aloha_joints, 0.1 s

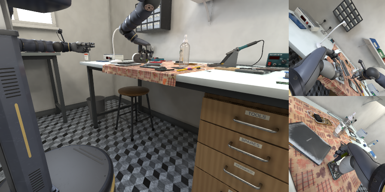R joints 68 19 -95 80 33 -103 126, 586 -163 818, 8 -14 -99, 49 -86 17, 23, tips 14 27 124, 24 66 125, 6 66 125, -10 40 66, -22 39 60. L joints -17 27 7 103 120 -36 -3, 470 229 905, 29 -96 0, -96 -29 0, 35, tips 15 -22 124, 24 -72 125, 6 -72 125, -10 -40 66, -22 -39 59. Torso joints 703. Base. Camera -283 -670 856, 82 49 -29, 52 -86 0
[-0.289, 0.465, 0.121, 1.802, 2.091, -0.631, -0.052, 0.36, 0.015, -0.022, 0.124, 0.024, -0.072, 0.125, 0.006, -0.072, 0.125, -0.010, -0.040, 0.066, -0.022, -0.039, 0.059, 1.180, 0.333, -1.659, 1.402, 0.580, -1.794, 2.200, 0.24, 0.014, 0.027, 0.124, 0.024, 0.066, 0.125, 0.006, 0.066, 0.125, -0.010, 0.040, 0.066, -0.022, 0.039, 0.060, 0.703, 0.000, 0.000, 0.000]

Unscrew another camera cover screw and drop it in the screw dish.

[-0.287, 0.467, 0.118, 1.802, 2.089, -0.628, -0.049, 0.36, 0.016, -0.022, 0.124, 0.024, -0.071, 0.125, 0.006, -0.072, 0.125, -0.010, -0.040, 0.066, -0.021, -0.039, 0.059, 1.172, 0.335, -1.663, 1.398, 0.580, -1.786, 2.201, 0.16, 0.014, 0.032, 0.124, 0.024, 0.062, 0.125, 0.006, 0.062, 0.125, -0.010, 0.040, 0.066, -0.021, 0.039, 0.059, 0.703, 0.000, 0.000, 0.000]
